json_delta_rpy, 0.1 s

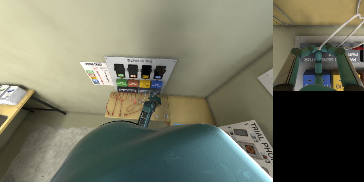R 391 -392 110, 72 -48 -50, 68 59 43, 8, tips 0 -15 152, 13 8 152, -6 3 147. Base. Head -30 57. Camera 91 -34 855, 47 -27 -84, -49 -87 0

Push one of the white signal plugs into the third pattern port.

{"arm": {"position": {"x": -5.7, "y": 3.4, "z": 3.1}, "grip": 0.17, "thumb": {"thumb_x": 0.0, "thumb_y": -1.5, "thumb_z": 0.7}, "middle": {"middle_x": 1.0, "middle_y": -0.7, "middle_z": 0.7}}}
